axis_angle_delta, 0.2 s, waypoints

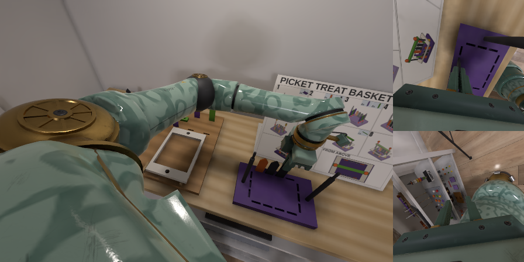R 147 -299 538, 54 37 -76, -69 -32 -65, 34. L 509 127 912, 1 1 -100, -81 -58 -1, 4. Base. Head 54 47. Camera 115 64 1370, 40 55 -73, 81 -59 0

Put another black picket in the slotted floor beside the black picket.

right position: 0.0 0.0 0.0
left position: -0.1 0.0 -0.6; rotation: -0.18 -0.98 -0.04 0.2; gripper: 0.0
base: 0.0 0.0 0.0
